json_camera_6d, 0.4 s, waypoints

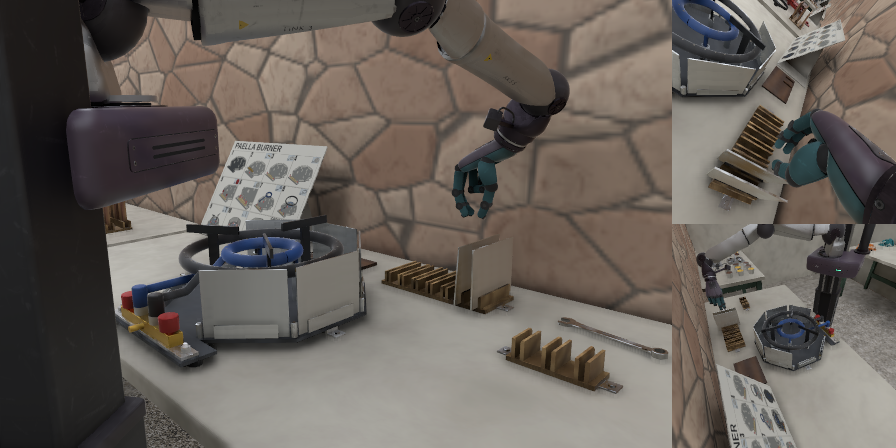R 255 -25 992, 3 97 23, -66 -15 73, 15, tips 15 32 124, 23 62 126, 6 62 125, -10 40 66, -22 39 59. Base. Camera 1189, -2 -98 -22
{"arm": {"position": [0.255, -0.025, 0.992], "rotation": [-0.749, 0.168, -0.641, -0.662, -0.153, 0.734], "gripper": 0.015, "thumb": [0.015, 0.032, 0.124], "index": [0.023, 0.062, 0.126], "middle": [0.006, 0.062, 0.125], "ring": [-0.010, 0.040, 0.066], "little": [-0.022, 0.039, 0.059]}, "base": [0.000, 0.000, 0.000]}

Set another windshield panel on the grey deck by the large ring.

{"arm": {"position": [0.265, 0.035, 0.993], "rotation": [-0.730, 0.166, -0.663, -0.683, -0.143, 0.717], "gripper": 0.015, "thumb": [0.015, 0.031, 0.124], "index": [0.023, 0.062, 0.126], "middle": [0.006, 0.062, 0.125], "ring": [-0.010, 0.040, 0.065], "little": [-0.021, 0.039, 0.059]}, "base": [0.000, 0.000, 0.000]}
